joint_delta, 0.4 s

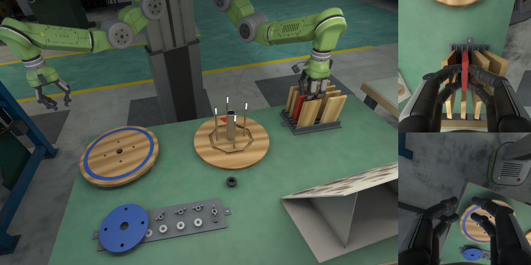R joints 75 -30 86 57 120 148 -51, 175 -557 211, 0 0 -100, -10 99 0, 24, tips 19 -20 147, 18 20 146, -18 20 147, -18 -20 146. L joints 13 14 29 66 125 142 96, 554 303 148, 0 0 -100, -96 28 0, 5, tips 18 11 145, 18 -10 146, -18 -11 146, -18 11 146. Torso joints 804. Base. Camera 1041 -330 660, -68 25 -68, 42 90 -9

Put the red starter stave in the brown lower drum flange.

R500500500500500500500499i500500500m500500500r500500500 L491471598480409612418495t500475485i500537475m500538475r500462475 B500500500
